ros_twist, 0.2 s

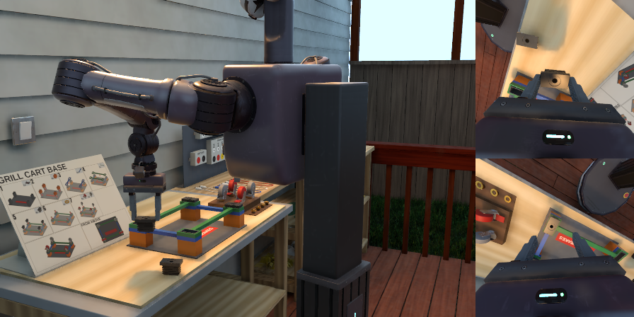R 440 -301 196, 0 0 -100, -71 71 0, 71. L 419 125 155, 0 1 -100, 80 60 0, 56. Base. Camera -647 1011 564, 63 -76 -18, -77 -63 0

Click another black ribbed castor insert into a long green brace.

right_twist: {linear: {x: 0.000, y: -0.002, z: -0.001}, angular: {x: 0.00, y: 0.00, z: 0.00}}
right_gripper: {position: 0.071}
left_twist: {linear: {x: -0.051, y: -0.216, z: 0.005}, angular: {x: 0.00, y: 0.01, z: -0.65}}
left_gripper: {position: 0.048}
cmd_vel: {linear: {x: 0.000, y: 0.000}, angular: {z: 0.00}}
